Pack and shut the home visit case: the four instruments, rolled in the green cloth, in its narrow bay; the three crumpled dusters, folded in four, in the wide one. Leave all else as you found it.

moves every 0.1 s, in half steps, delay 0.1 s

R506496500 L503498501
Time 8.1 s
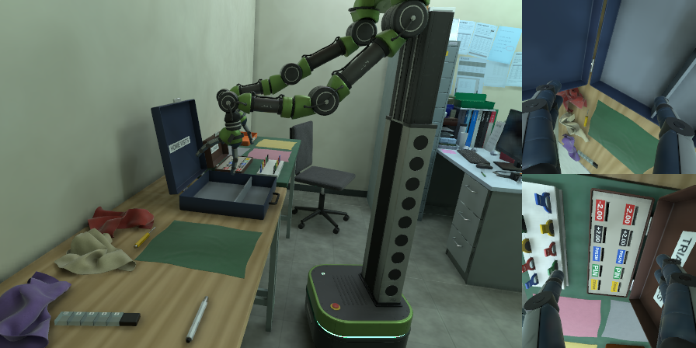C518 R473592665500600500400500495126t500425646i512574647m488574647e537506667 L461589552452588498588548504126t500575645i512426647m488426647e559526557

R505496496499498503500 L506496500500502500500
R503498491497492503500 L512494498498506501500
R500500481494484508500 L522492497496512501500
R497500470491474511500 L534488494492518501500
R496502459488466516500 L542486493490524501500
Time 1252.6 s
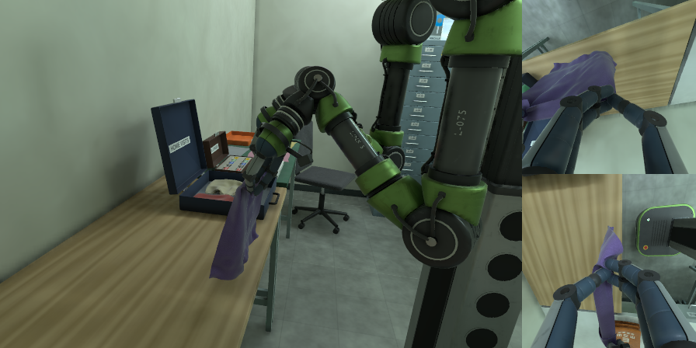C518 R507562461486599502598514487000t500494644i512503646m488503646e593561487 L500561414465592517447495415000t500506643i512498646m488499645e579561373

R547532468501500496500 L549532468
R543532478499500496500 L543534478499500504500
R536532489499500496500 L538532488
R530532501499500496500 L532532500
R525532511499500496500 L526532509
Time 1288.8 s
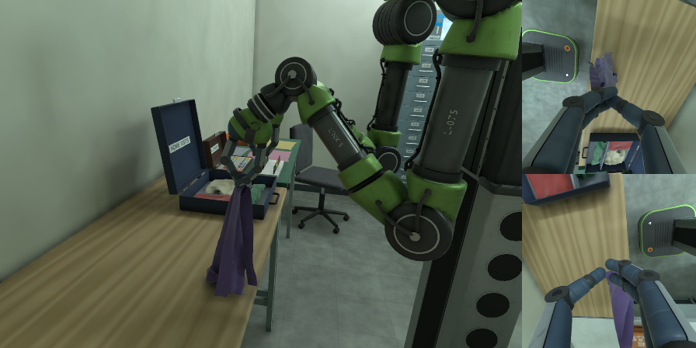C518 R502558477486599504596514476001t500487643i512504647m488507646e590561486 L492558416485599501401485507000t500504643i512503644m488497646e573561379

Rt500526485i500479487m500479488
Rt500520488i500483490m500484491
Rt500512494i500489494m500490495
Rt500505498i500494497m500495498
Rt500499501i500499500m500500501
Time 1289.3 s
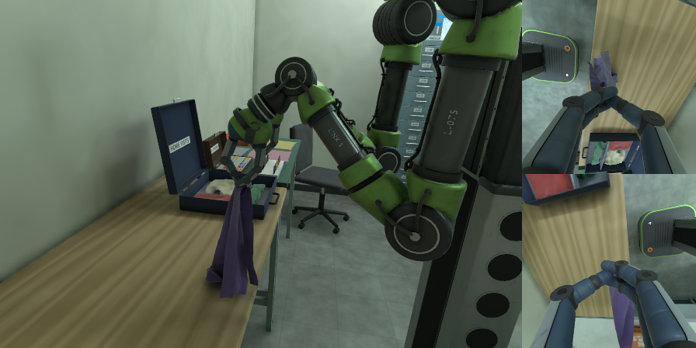C518 R502558477486599504596514476000t500497639i512498643m488499643e590561486 L492558416485599501401485507000t500504643i512503644m488497646e573561379

Rt500493503i500503502m500505502
Rt500490504i500506503m500507503
Rt500491503
hold
Rt500506497i500495497m500495497
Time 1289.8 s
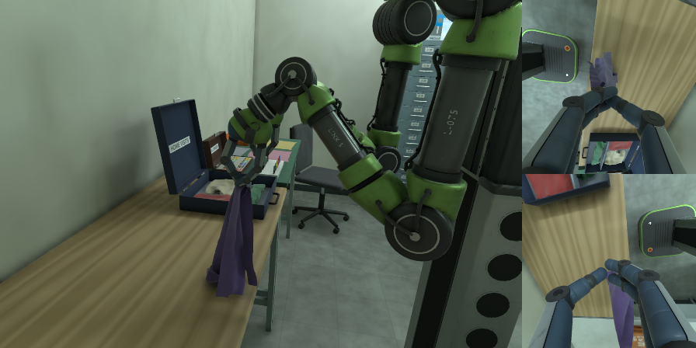C518 R502558477486599504596514476000t500488643i512504646m488506646e590561486 L492558416485599501401485507000t500504643i512503644m488497646e573561379

Rt500519491i500485492m500485492
Rt500527485i500479487m500479488
Rt500521488i500483490
Rt500513492i500488493m500489494
Rt500505497i500493496m500494497
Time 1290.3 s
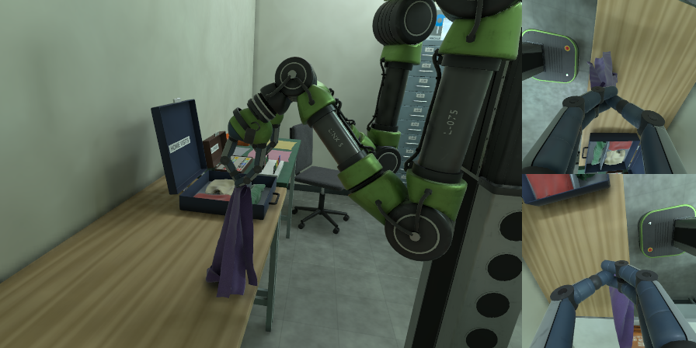C518 R502558477486599504596514476000t500498639i512498643m488499643e590561486 L492558416485599501401485507000t500504643i512503644m488497646e573561379

Rt500499500i500498499m500499500
Rt500494503i500503502m500504502
Rt500490504i500506503m500507503
Ri500506503
R502500499498500501500t500491503i500507502m500507502 L500498500
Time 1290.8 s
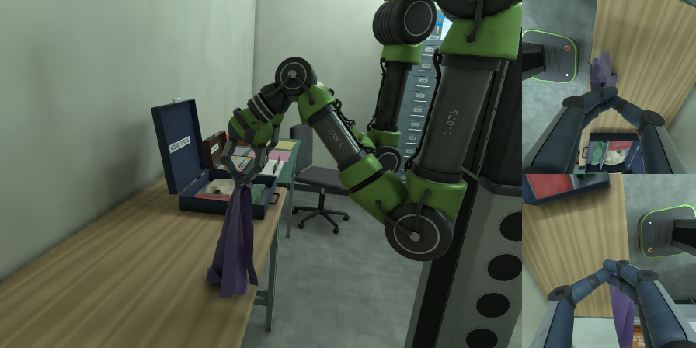C518 R502558477486599504596514476000t500491641i512502645m488504645e590561486 L492558416485599501401485507000t500504643i512503644m488497646e573561379

R502502499496502501500t500488502i500515502m500514502 L498496501502496499500
R500508500494504500500t500481502i500525501m500524501 L494496502504492499500
R497516499491506499500t500479502i500526501m500525501 L489492504506486498500
R496524499487508500500t500485501i500520500 L481490506508482499500
R493530498483510499500t500493500i500511499 L475488508510476499500
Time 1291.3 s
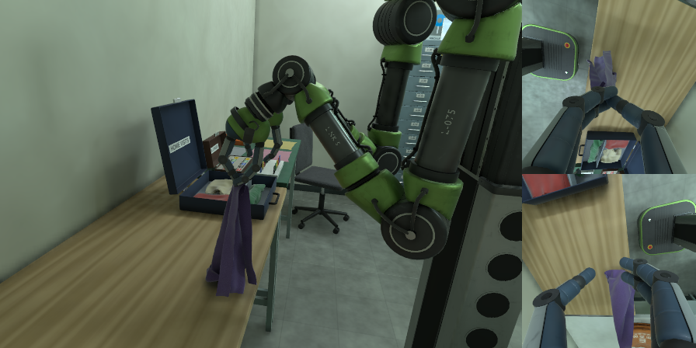C518 R501560476486599501595513473041t500469645i512527648m488528647e591561486 L491557417486599502401486502000t500504643i512503644m488497646e571561380

R494534500481512500500t500498500m500504499 L472488511512474498500
R491536499479514500500i500501499m500501499 L472486511514472498500
R494536500479514500500 L470486512514472498500
R493536498480514502500t500501501i500499500 L470486512515470500500
R493536498480514502500 L470486512515470500500
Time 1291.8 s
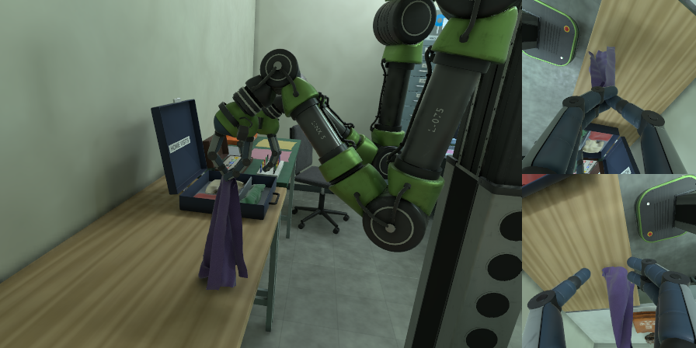C518 R499567476486598489593509464051t500465645i512533647m488533647e594561487 L484555419486599508402488483000t500504643i512503644m488497646e564561384

R493536498480514502500t500501500 L469484510515470500500
R493536498480516502500 L471484509513470502500
R493536498480516502500 L471484509513470502500
R493538498480516502500 L472486511513470502500
R493538498480514504500 L472486511513470502500
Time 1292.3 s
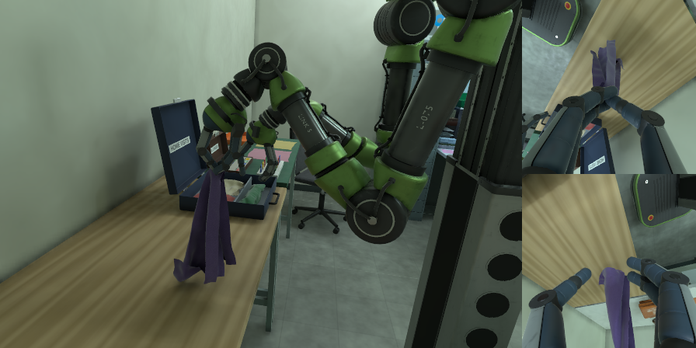C518 R497574475483596476588504453050t500466645i512533647m488533646e598561487 L478552422483598515408490461000t500504643i512503644m488497646e558559388

R493536498479514507500 L472486511514470504500
R491534497479516507500 L470486512514470504500t500476484
R489532493480516509500 L472486511514470506500
R486528488482514508500 L472486511514470506500
R484524484482514510500 L472484511514470506500
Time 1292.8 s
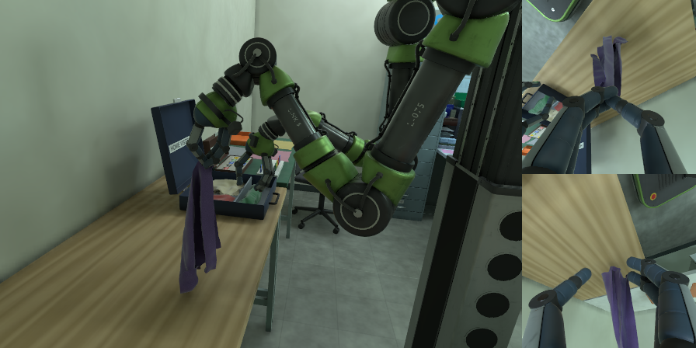C518 R495581474477591465583500444050t500466645i512533647m488533646e603561487 L472550424477595520419493442000t500503643i512503644m488498646e552558391

R483522480483514512500 L472486511513470507500
R483520478483514514500 L471486509513470507500
R483520478483512514500 L472486511513470508500
R483520478484512516500 L472486511513470508500
R483520478484512516500 L472486511511470509500
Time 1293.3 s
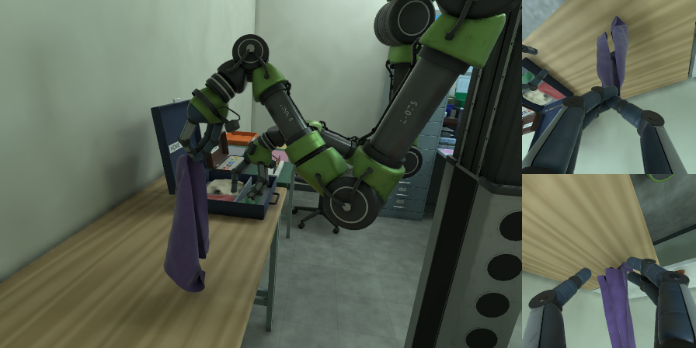C518 R490586470465583456577499436050t500466645i512533647m488533646e607560487 L465547427468592523435496424000t500503643i512503644m488498646e548556394

R480520477484514516500 L472486511511470509500
R480518477484514516500 L472486511511470509500
R480520477484514516500 L473484513512470511500
R483520478484514516500 L471486513510468512500
R483520478486512515500 L472486511510470512500
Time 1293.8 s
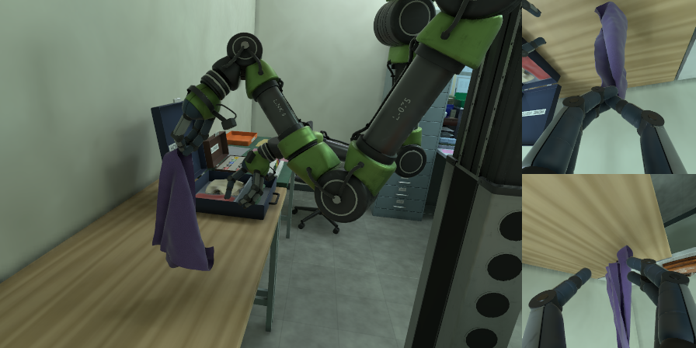C518 R486590466453574452571499430050t500466645i512533647m488533646e610560488 L459544429458588523450499413000t500503642i512503644m488498646e545554397

R483518480486512515500 L476488510507472510500
R486514481489510512500 L482488508507478508500
R489510487492508509500 L487492506504482507500
R495504491495504506500 L490494503
L496496501
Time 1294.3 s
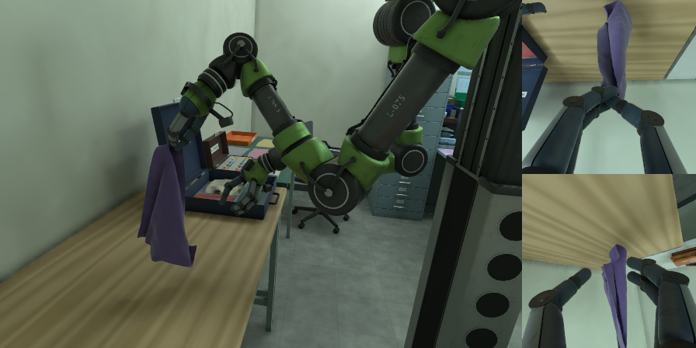C518 R482593462444566450566499425050t500466645i512533647m488533646e611560489 L454542431449584519466500406000t500503642i512503644m488498646e542552400

R501500496499500503500
hold
hold
hold
hold
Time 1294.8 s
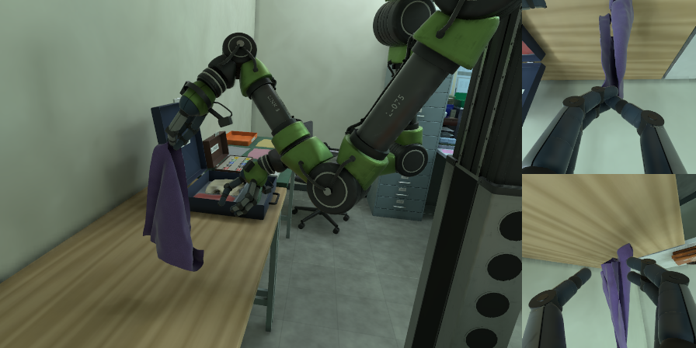C518 R482593462443565450566499425050t500466645i512533647m488533646e611560489 L453542431448584518467500406000t500503642i512504644m488498646e541552401

hold
hold
hold
hold
hold
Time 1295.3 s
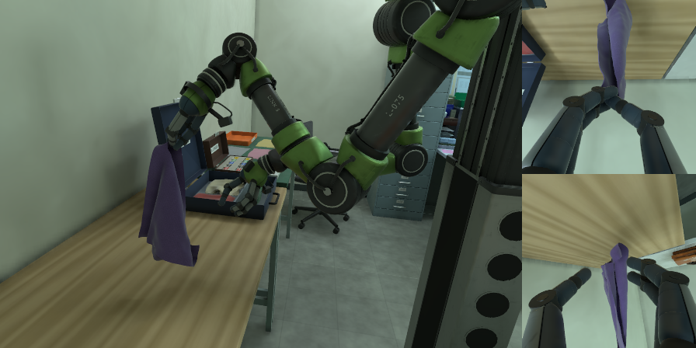C518 R482593462443565450566499425050t500466645i512533647m488533646e611560489 L453542431448584518467500406000t500503642i512504644m488498646e541552401

hold
hold
hold
hold
hold
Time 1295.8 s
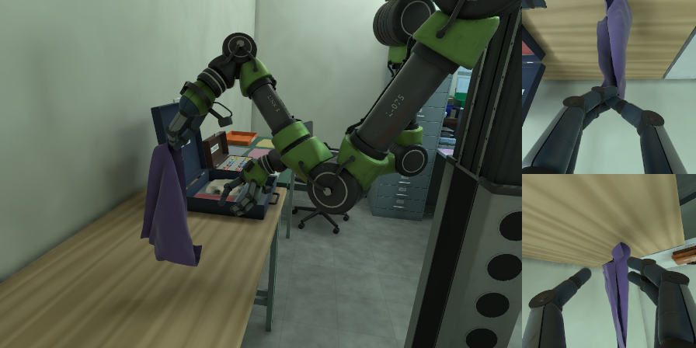C518 R482593462443565450566499425050t500466645i512533647m488533646e611560489 L453542431448584518467500406000t500503642i512504644m488498646e541552401

hold
hold
hold
hold
hold
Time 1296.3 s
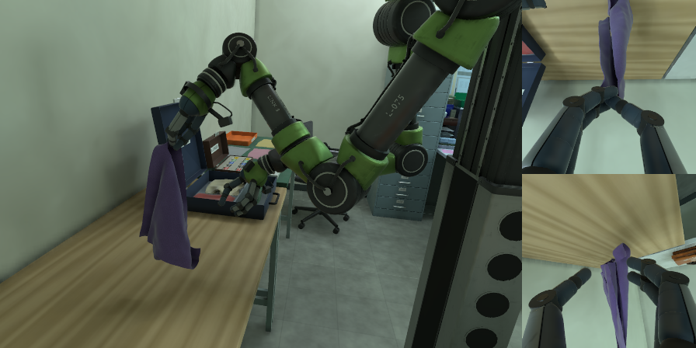C518 R482593462443565450566499425050t500466645i512533647m488533646e611560489 L453542431448584518467500406000t500503642i512504644m488498646e541552401

hold
hold
hold
hold
hold
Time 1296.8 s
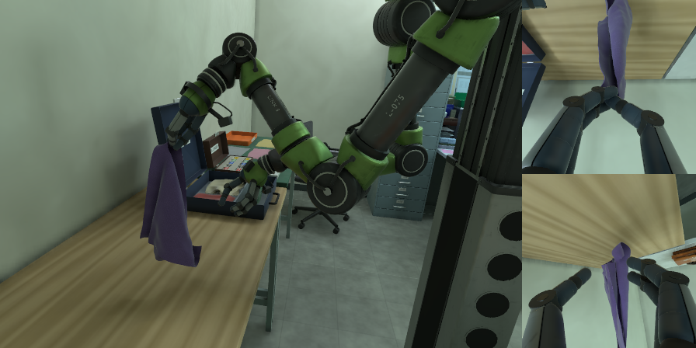C518 R482593462443565450566499425050t500466645i512533647m488533646e611560489 L453542431448584518467500406000t500503642i512504644m488498646e541552401

hold
hold
hold
hold
hold
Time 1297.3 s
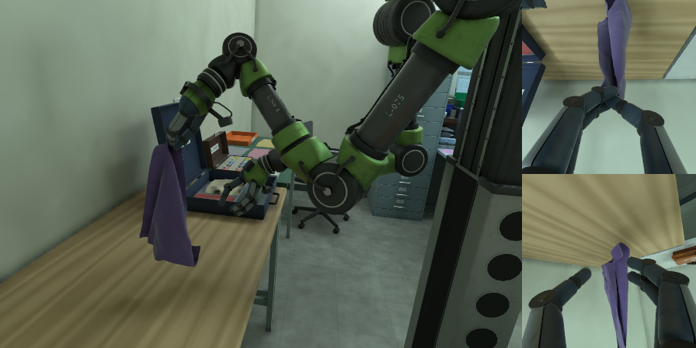C518 R482593462443565450566499425050t500466645i512533647m488533646e611560489 L453542431448584518467500406000t500503642i512504644m488498646e541552401

hold
hold
hold
hold
hold
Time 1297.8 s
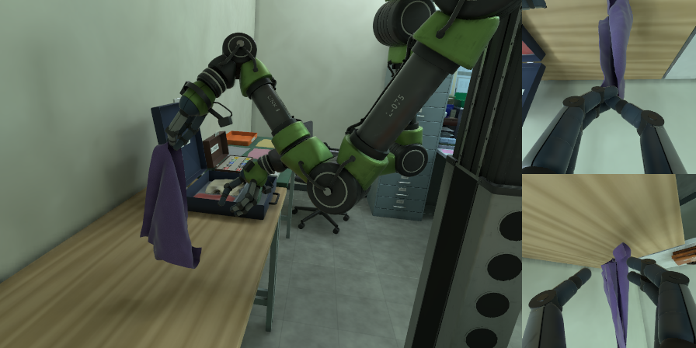C518 R482593462443565450566499425050t500466645i512533647m488533646e611560489 L453542431448584518467500406000t500503642i512504644m488498646e541552401

hold
hold
hold
hold
hold
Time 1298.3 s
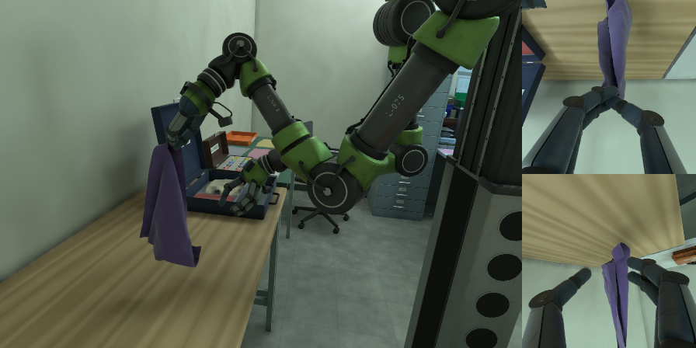C518 R482593462443565450566499425050t500466645i512533647m488533646e611560489 L453542431448584518467500406000t500503642i512504644m488498646e541552401

hold
hold
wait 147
R499500498498500501500
R494500495496498501500
R484504490492496502500
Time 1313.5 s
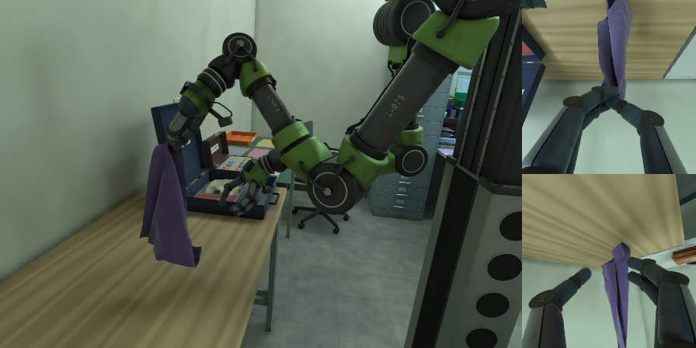C518 R482593462443565450566499425050t500466645i512533647m488533646e611560489 L453542431448584518467500406000t500502642i512504644m488498646e541552401

R476506484491494505500
R467508481487492506500
R462510479485490507500
R459510477483488505500
R459510475483488505500
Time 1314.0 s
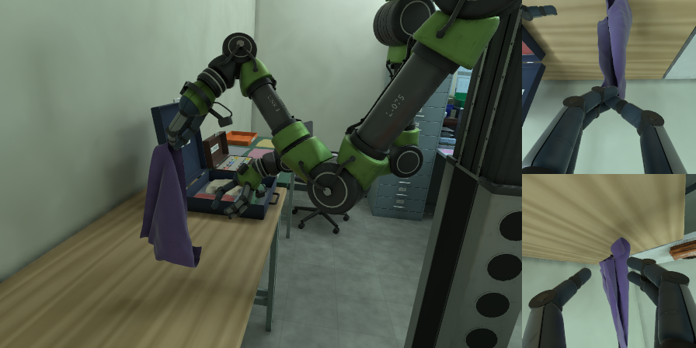C518 R477595459443560443569496428050t500466645i512533647m488533646e607560488 L453542431448584518467500406000t500502642i512504644m488498646e541552401

R459510475483488505500
R459510475483490505500
R459510475483490505500
R459510475483490505500
R461510477482490504500
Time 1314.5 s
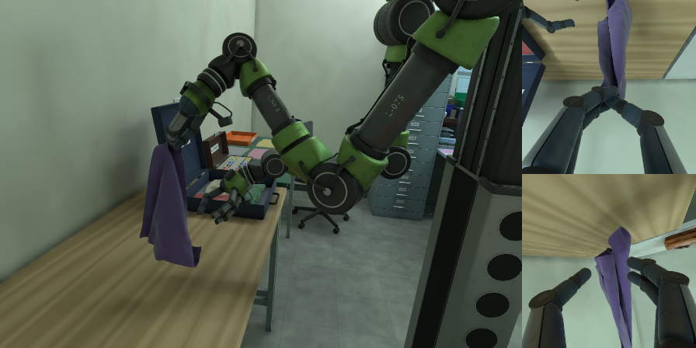C518 R468597454447550432575490434050t500466645i512533647m488533646e597561487 L453542431448584518467500406000t500502642i512504644m488498646e541552401

R466508479484492503500
R474506485488494502500
R484504490492496502500
R492500494
hold
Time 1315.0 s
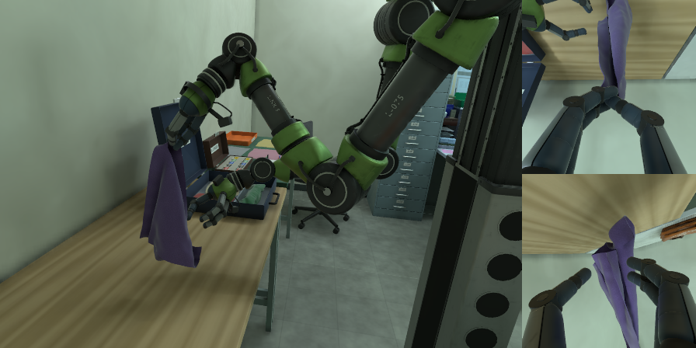C518 R461598450450541424578485440050t500466645i512533647m488533646e589561486 L453542431448584518467500406000t500502642i512504644m488498646e542552401

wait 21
Lt500477485
hold
hold
hold
hold
R499500498t500505500i500495500m500495500
R498500494
R495502491i500495500
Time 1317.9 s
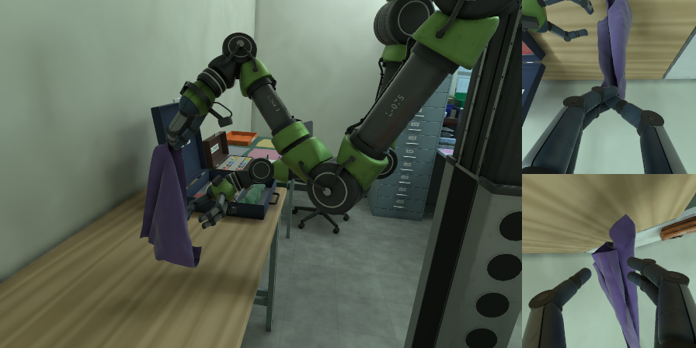C518 R461599450450541424579485440047t500468645i512531647m488532647e588561486 L453542431448584518467500406000t500502642i512504644m488498646e542552401

R493502485t500503500
R492504482t500510497i500492498m500492498
R489504478t500503499i500497499m500497499
R489504478t500499500i500501500m500499500
R488504476t500496502i500503501
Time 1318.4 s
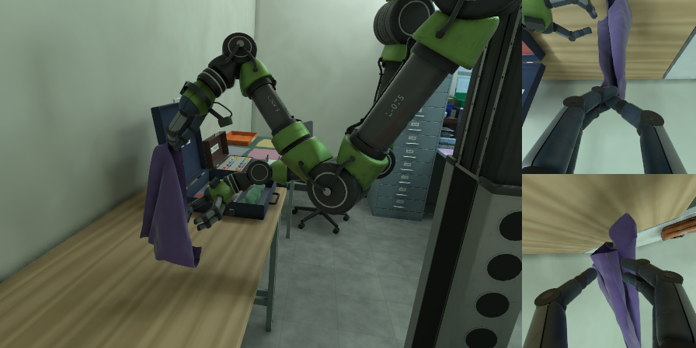C518 R459599447450541424579485440031t500476644i512524646m488525645e587561486 L453542431448584518467500406000t500502642i512504644m488498646e542552401

R489506478m500502501
R488504476
R486504477
R488504476
R490504480
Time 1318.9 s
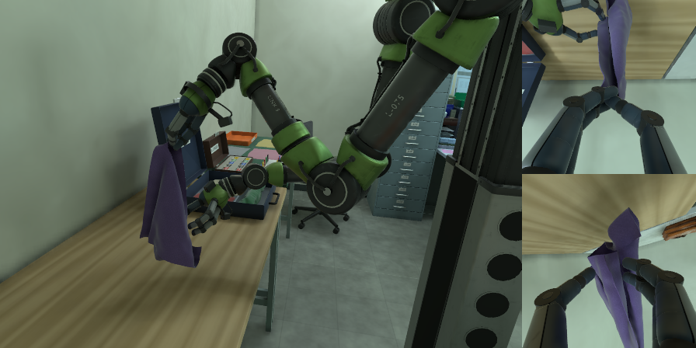C518 R456601442450541424579485440038t500472646i512527647m488527646e582561485 L453542431448584518467500406000t500502642i512504644m488498646e542552401

R490504482
R493504485
R496502489
hold
hold
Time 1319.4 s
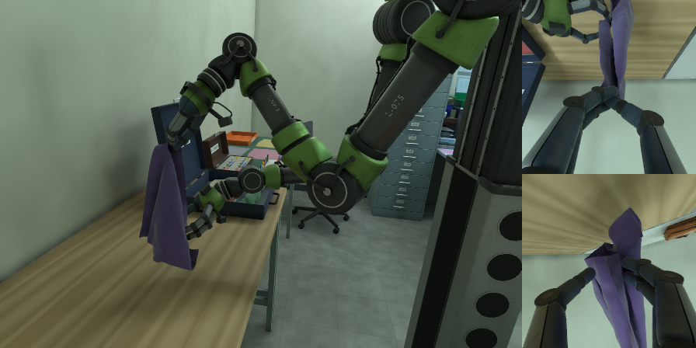C518 R454602439450541424579485440038t500472646i512527647m488527646e580561484 L453542431448584518467500406000t500502642i512504644m488498646e542552401

hold
hold
hold
hold
hold
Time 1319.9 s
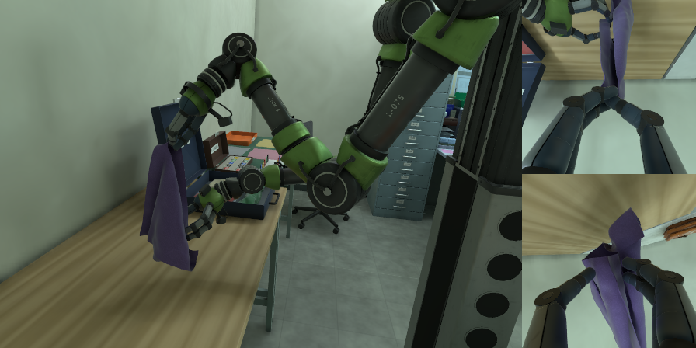C518 R454602439450541424579485440038t500472646i512527647m488527646e580561484 L453542431448584518467500406000t500502642i512504644m488498646e542552401

hold
hold
hold
hold
hold
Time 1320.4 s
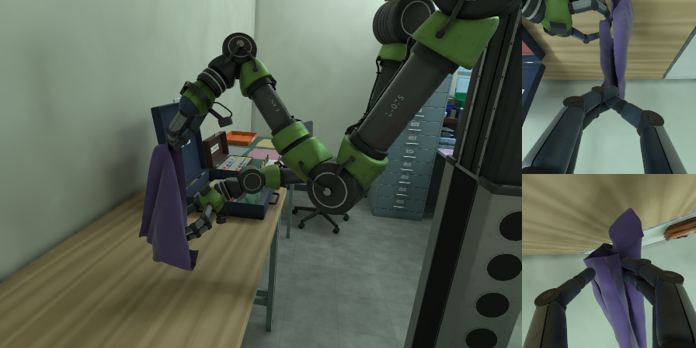C518 R454602439450541424579485440038t500472646i512527647m488527646e580561484 L453542431448584518467500406000t500502642i512504644m488498646e542552401

hold
Rt500505500i500495500m500495500
hold
Rt500506500i500495500
Rt500506500i500495500m500495500
Rt500506500i500495500m500495500
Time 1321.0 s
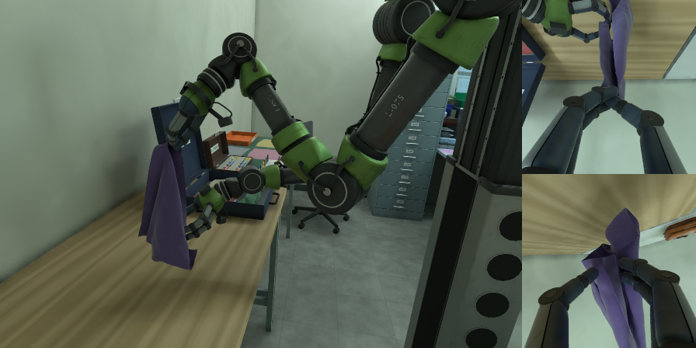C518 R454602439450541424579485440028t500477646i512522647m488522646e580561484 L453542431448584518467500406000t500502642i512504644m488498646e542552401

Rt500506500i500495500
Rt500506500i500495500m500495500
Rt500506500i500495500m500495500
Rt500506500i500495500
Rt500506500i500495500m500495500
